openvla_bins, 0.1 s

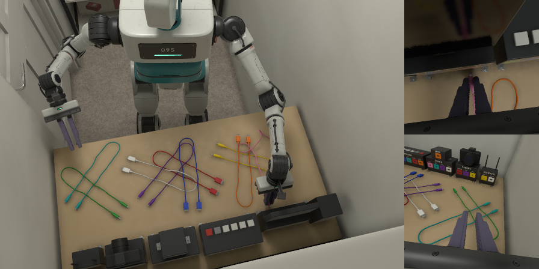R -484 44 1364, 31 93 18, -92 34 -19, 18. L 262 263 1404, 1 62 79, -97 18 -14, 11. Base. Camera 2255, 5 -37 -93

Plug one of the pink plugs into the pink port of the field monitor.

128 128 128 128 128 128 35 128 131 127 128 129 128 0 128 128 128
